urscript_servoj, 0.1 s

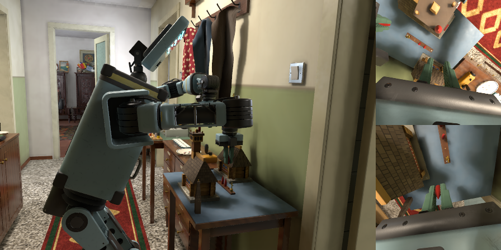R joints 119 24 -99 99 -87 82 -16, 484 -74 173, 1 1 -100, 100 0 1, 11. L joints 127 31 -86 104 -75 98 -83, 451 111 305, -1 0 -100, -38 93 1, 24. Torso joints 437. Base. Camera -41 -1168 517, 29 94 -16, 96 -29 3
servoj([2.0720, 0.4199, -1.7277, 1.7245, -1.5101, 1.4305, -0.2768]) # right
rq_move(229) # right
servoj([2.2158, 0.5359, -1.5035, 1.8226, -1.3129, 1.7066, -1.4424]) # left
rq_move(199) # left
set_torso([0.437])
set_base([0.000, 0.000, 0.0000])

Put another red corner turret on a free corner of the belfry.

servoj([2.1438, 0.5603, -1.6953, 1.8990, -1.4493, 1.4870, -0.2465]) # right
rq_move(255) # right
servoj([2.1266, 0.4958, -1.5618, 1.7299, -1.4303, 1.6363, -1.6203]) # left
